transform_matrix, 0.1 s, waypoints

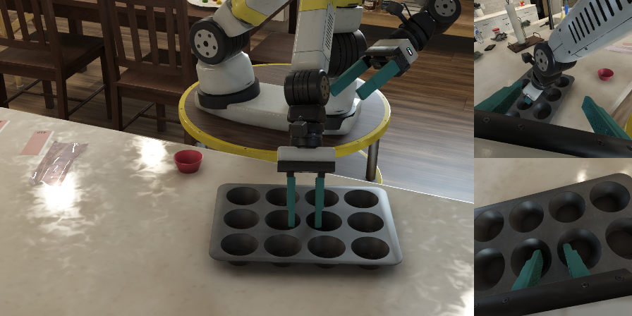R 590 251 28, 53 19 -83, 34 -94 0, 40. L 383 269 224, 72 -52 -47, -68 -65 -34, 110. Camera 1711 580 824, -80 -34 -49, -39 92 0
right matrix: 0.776 0.342 0.530 0.590 0.283 -0.940 0.193 0.251 0.564 0.000 -0.826 0.028; gripper: 0.040
left matrix: 0.128 -0.683 0.719 0.383 -0.561 -0.648 -0.516 0.269 0.818 -0.338 -0.466 0.224; gripper: 0.110

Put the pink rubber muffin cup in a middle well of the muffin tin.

right matrix: 0.769 0.352 0.533 0.581 0.289 -0.936 0.202 0.247 0.570 -0.002 -0.822 0.068
left matrix: 0.127 -0.682 0.720 0.383 -0.561 -0.648 -0.515 0.269 0.818 -0.339 -0.465 0.224
